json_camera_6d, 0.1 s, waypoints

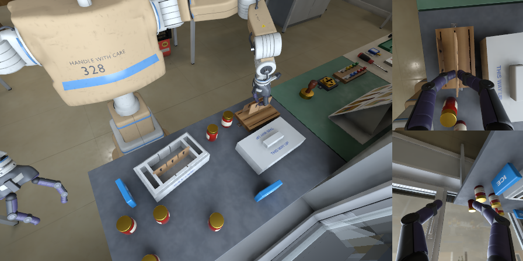R -413 221 528, 39 80 45, 69 -58 43, 60, tips 0 -39 146, 0 38 146. L 289 -128 860, 21 46 86, 48 72 -50, 0, tips 0 5 145, 0 -8 146. Base. Camera 741, 2 -57 -82
{"right": {"position": [-0.413, 0.221, 0.528], "rotation": [-0.601, -0.144, 0.786, 0.695, -0.580, 0.425], "gripper": 0.060, "thumb": [0.000, -0.039, 0.146], "index": [0.000, 0.038, 0.146]}, "left": {"position": [0.289, -0.128, 0.860], "rotation": [0.852, -0.518, 0.071, 0.480, 0.722, -0.498], "gripper": 0.000, "thumb": [0.000, 0.005, 0.145], "index": [0.000, -0.008, 0.146]}, "base": [0.000, 0.000, 0.000]}

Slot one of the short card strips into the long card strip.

{"right": {"position": [-0.413, 0.221, 0.528], "rotation": [-0.597, -0.148, 0.788, 0.695, -0.585, 0.417], "gripper": 0.060, "thumb": [0.000, -0.039, 0.146], "index": [0.000, 0.038, 0.147]}, "left": {"position": [0.239, -0.126, 0.809], "rotation": [0.916, -0.402, -0.016, 0.331, 0.777, -0.535], "gripper": 0.000, "thumb": [0.000, -0.018, 0.130], "index": [0.000, 0.027, 0.122]}, "base": [0.000, 0.000, 0.001]}
